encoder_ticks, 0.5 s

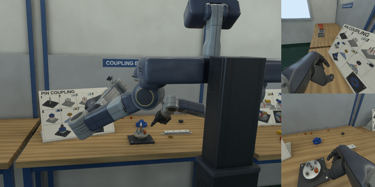R joints 10 53 -81 101 4 -94 126, 501 51 113, 37 46 -81, 78 -63 0, 14, tips 14 26 124, 15 68 125, 7 43 74, -10 40 66, -21 39 59. L joints 58 62 -73 103 12 -106 126, 541 390 181, 58 5 -81, 9 -100 0, 15, tips 15 -26 125, 15 -68 125, 7 -44 74, -10 -40 65, -21 -39 59. Torso joints 603. Base. Camera -728 451 548, 95 -24 -20, -24 -97 3
2167,2649,1122,3201,2098,974,3487,14,14,26,124,15,68,125,7,43,74,-10,40,66,-21,39,59,2709,2754,1212,3223,2189,845,3487,15,15,-26,125,15,-68,125,7,-44,74,-10,-40,65,-21,-39,59,603,0,0,2048

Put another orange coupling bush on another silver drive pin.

2168,2650,1124,3195,2101,980,3484,14,14,27,124,15,67,125,7,43,73,-10,40,66,-21,39,59,2703,2755,1212,3213,2189,849,3487,15,15,-26,125,15,-68,125,7,-44,73,-10,-40,66,-21,-39,59,603,30,-2,2048
